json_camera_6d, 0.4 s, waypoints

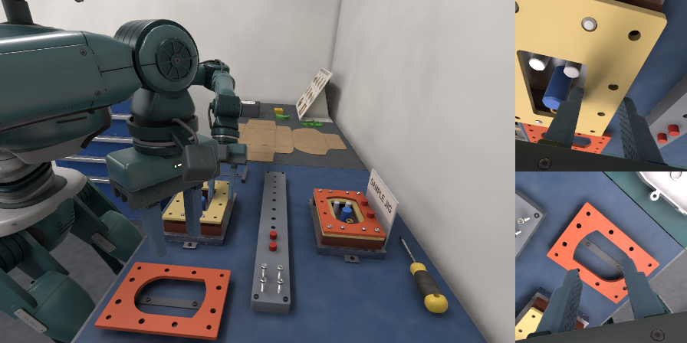R -103 81 342, -4 90 43, -66 30 -69, 40. L -88 53 647, -7 100 -4, 100 7 -5, 36. Base. Camera 1202, 4 -90 -43
{"right": {"position": [-0.103, 0.081, 0.342], "rotation": [0.749, 0.314, -0.583, -0.661, 0.301, -0.687], "gripper": 0.040}, "left": {"position": [-0.088, 0.053, 0.647], "rotation": [0.048, 0.044, 0.998, 0.996, 0.068, -0.050], "gripper": 0.036}, "base": [0.000, 0.000, 0.000]}

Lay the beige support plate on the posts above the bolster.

{"right": {"position": [-0.103, 0.081, 0.343], "rotation": [0.741, 0.318, -0.591, -0.670, 0.297, -0.680], "gripper": 0.040}, "left": {"position": [-0.088, 0.064, 0.652], "rotation": [0.048, 0.044, 0.998, 0.997, 0.063, -0.051], "gripper": 0.000}, "base": [0.000, 0.000, 0.000]}
